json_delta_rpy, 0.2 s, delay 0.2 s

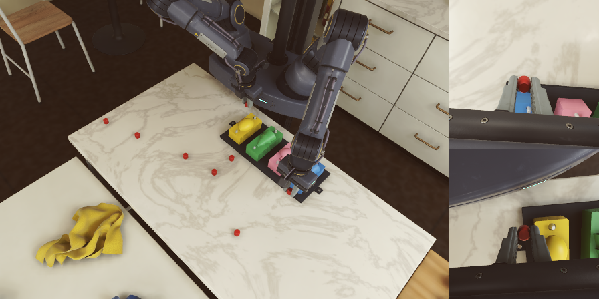R 241 29 957, -20 3 -98, 18 98 -1, 18. L 479 343 953, 1 0 -100, -17 -98 0, 18. Base. Camera 1134 477 1956, -52 -31 -79, -57 82 5

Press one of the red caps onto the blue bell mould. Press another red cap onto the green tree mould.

{"right": {"position": {"x": 5.7, "y": 43.2, "z": -0.3}, "grip": 0.00}, "left": {"position": {"x": -20.9, "y": -0.7, "z": -0.8}, "grip": 0.00}}
